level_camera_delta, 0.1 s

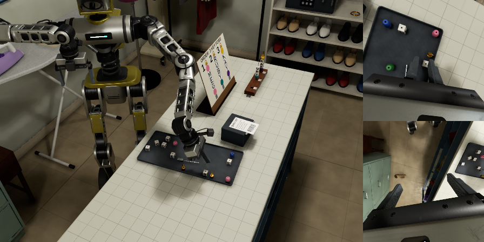R -451 781 1199, 0 100 0, 100 0 6, 110. L 63 1053 985, 45 88 -12, -28 1 -96, 23. Base. Camera 1113, -2 64 77, 100 4 0

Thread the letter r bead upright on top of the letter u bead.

R500500500 L498503494499502500500 B500500500
